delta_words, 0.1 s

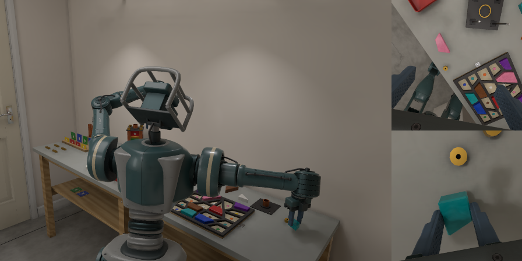R 477 724 1166, -1 100 0, 92 1 39, 37. L -180 389 1496, 0 100 0, 99 0 14, 110. Base. Camera 764, 1 26 97, 100 -4 0

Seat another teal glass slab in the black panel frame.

R left 56 up 27 away 19 ccw 3 close 37 L right 0 B500500500
